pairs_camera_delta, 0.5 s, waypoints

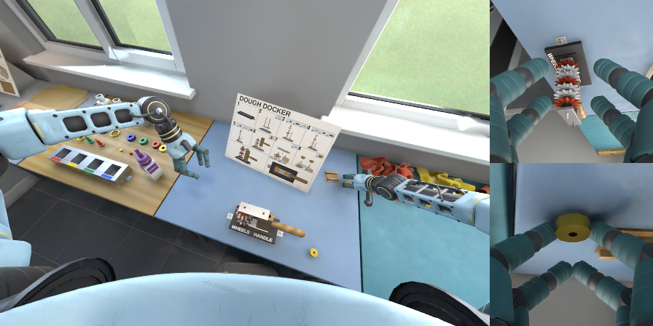R 471 76 773, -2 -1 100, -100 3 -2, 21, tips 18 -17 131, 19 20 131, -19 8 127, -19 -7 127. L -157 19 576, 35 70 62, 55 -69 47, 35, tips 18 25 132, 19 -26 131, -19 -26 131, -19 26 131. Base. Camera 706, 0 -56 -83

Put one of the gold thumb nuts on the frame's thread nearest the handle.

R: position x=-11 y=-8 z=-20 rotation rx=+0.4 ry=-1.7 rz=-2.5 grip=-15 thumb thumb_x=+0 thumb_y=+5 thumb_z=-1 index index_x=+0 index_y=-9 index_z=-2 middle middle_x=+0 middle_y=+3 middle_z=+2 ring ring_x=+0 ring_y=-4 ring_z=+2 | L: position x=+0 y=+0 z=+0 grip=-1 index index_x=+0 index_y=-1 index_z=+0 middle middle_x=+0 middle_y=+0 middle_z=+0 ring ring_x=+0 ring_y=+0 ring_z=+0 | base forward=+0 left=+0 turn_left=+0.0
